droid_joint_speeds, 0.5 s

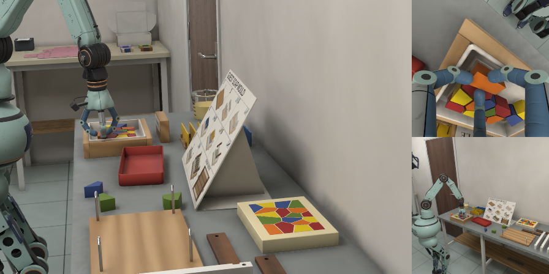R joints 39 30 122 14 25 -144, 316 -257 52, 2 3 -100, -4 100 3, 26, tips 0 -21 131, 20 9 133, -19 9 133. Torso joints 308. Base. Camera 185 -2310 586, 21 94 -26, 97 -23 -3

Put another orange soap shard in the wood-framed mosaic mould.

[0.00, 0.02, 0.00, 0.01, -0.02, -0.01, 0.82, 0.000, -0.005, 0.001, 0.014, 0.006, 0.006, -0.013, 0.005, 0.006, 0.000, 0.000, 0.000, 0.000]
